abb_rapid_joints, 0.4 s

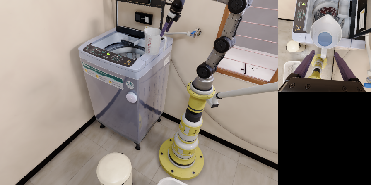R joints 57 -16 5 107 5 63 165, 187 -259 1158, 25 -26 -93, -68 -73 2, 69. Camera 552 759 1574, -14 -75 -65, -98 19 -1
MoveAbsJ [57.1,-15.6,4.7,107.2,4.5,63.1,164.6], vmax, fine, tool0;
g_MoveTo 69.0;

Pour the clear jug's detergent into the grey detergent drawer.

MoveAbsJ [57.4,-17.5,8.8,114.3,5.8,54.1,161.7], vmax, fine, tool0;
g_MoveTo 53.0;
